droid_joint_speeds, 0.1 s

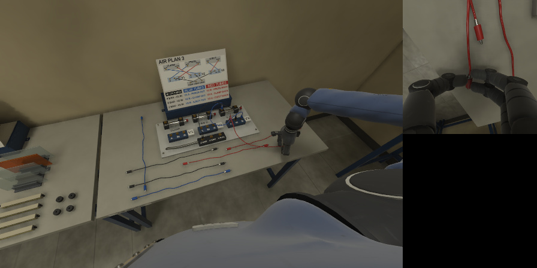R joints 35 80 -62 113 -74 -26 145, 480 -620 16, -1 -17 -99, 90 -42 6, 4, tips 0 -16 158, 15 10 160, -15 12 160. Torso joints 885. Base. Head -16 53. Camera 125 -32 830, 57 -16 -80, -28 -96 -1

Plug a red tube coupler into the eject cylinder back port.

[0.10, 0.24, 0.21, 0.23, 0.12, 0.28, 0.08, 1.00, 0.000, 0.010, -0.003, 0.000, 0.000, 0.000, 0.000, -0.010, -0.004, 0.001, 0.000, 0.000, 0.00, 0.00, 0.00]
